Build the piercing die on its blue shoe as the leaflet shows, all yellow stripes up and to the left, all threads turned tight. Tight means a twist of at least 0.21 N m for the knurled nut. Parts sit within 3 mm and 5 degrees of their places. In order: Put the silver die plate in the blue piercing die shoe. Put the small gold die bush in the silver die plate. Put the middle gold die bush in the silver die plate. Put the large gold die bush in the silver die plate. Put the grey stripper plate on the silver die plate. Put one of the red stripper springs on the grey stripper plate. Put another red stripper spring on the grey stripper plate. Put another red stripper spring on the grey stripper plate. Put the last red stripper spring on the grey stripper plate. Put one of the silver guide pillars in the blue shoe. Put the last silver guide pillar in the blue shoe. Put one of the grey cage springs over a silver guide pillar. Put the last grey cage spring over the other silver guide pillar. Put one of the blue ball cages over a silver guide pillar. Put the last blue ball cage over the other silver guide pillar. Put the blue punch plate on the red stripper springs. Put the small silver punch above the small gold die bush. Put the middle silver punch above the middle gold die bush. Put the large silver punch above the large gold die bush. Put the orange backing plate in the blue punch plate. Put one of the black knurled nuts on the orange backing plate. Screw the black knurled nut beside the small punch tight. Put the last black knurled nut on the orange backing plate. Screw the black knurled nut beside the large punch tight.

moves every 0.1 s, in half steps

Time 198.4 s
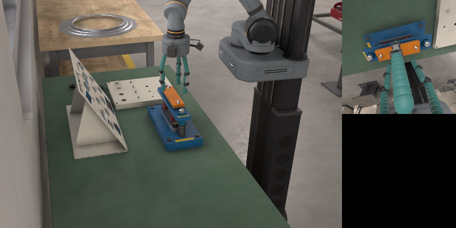C529 R504672616500600500427500569080e542553614

hold
B500495500
B501486500
B502476500
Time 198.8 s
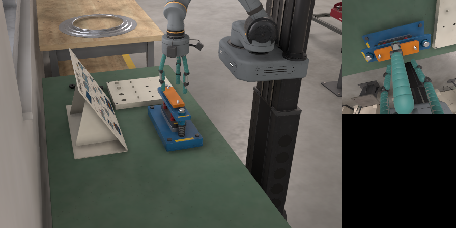C529 R504672618500600500427500569080e541553617

B503467500
B504459500
B504451499
B504445499
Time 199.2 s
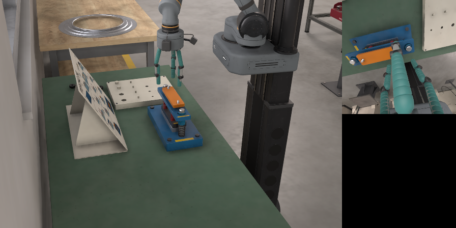C529 R498672635500600500427500569080e536553633

B505440500
B506436500
B505433499
B505433499
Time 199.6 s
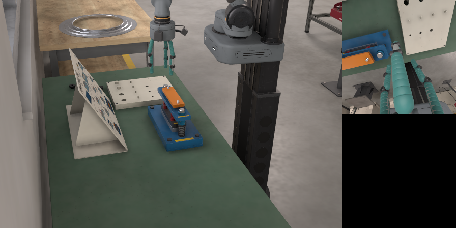C529 R490672662500600500428500569080e528553661

B506433500
B506435500
B505438500
B504443499
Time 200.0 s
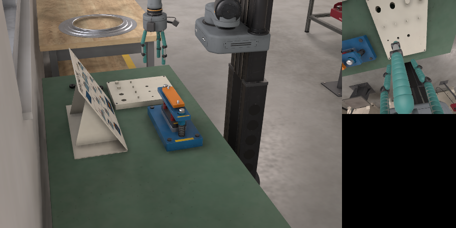C529 R482672691500600500428500569080e520553688

B505449499
B504456500
B503464500
B503472500
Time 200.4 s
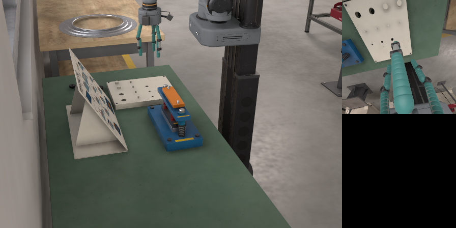C529 R477672708500600500428500569080e514553708

B501481500
B500491500
hold
hold
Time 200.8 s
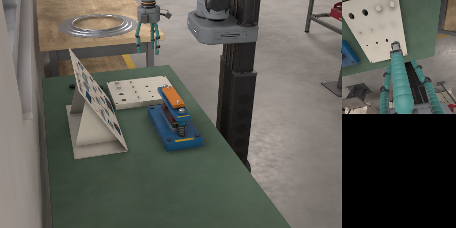C529 R475672715500600500428500569080e513553713

R492490497 B500500500
R480484499500500500460
R452496493
R425514485
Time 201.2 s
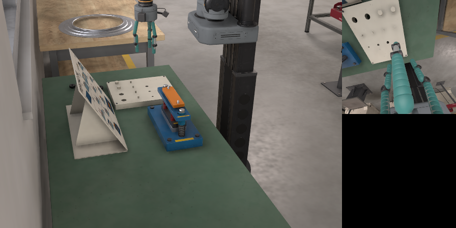C529 R470670714500600500428500569072e510554712

R409532482
R407540482
R407544484
R407544484
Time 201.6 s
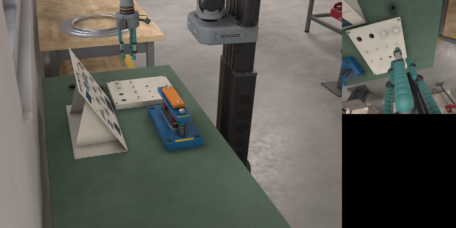C529 R450678710501600501428501569040e491563710

R405544482
R405544482
R409546482e432568494
R413552484
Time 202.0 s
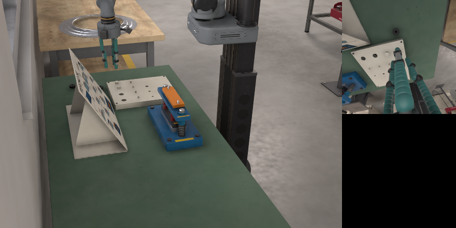C529 R430688707502600501428501569040e474577708

R427564487
R442572490
R466562494
R488542497
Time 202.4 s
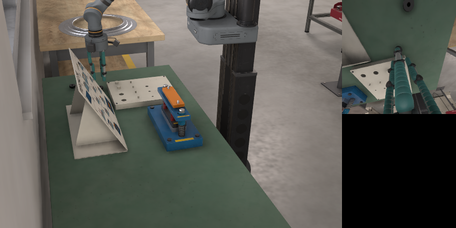C529 R417702705502600501428501569040e462591708

R498520498
R500506500
hold
hold
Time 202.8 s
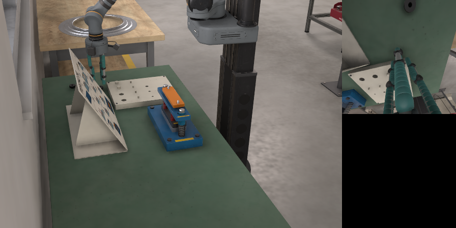C529 R417705704500600500428500569040e462593708

R498508500
R496518500
R496528500
R498534500
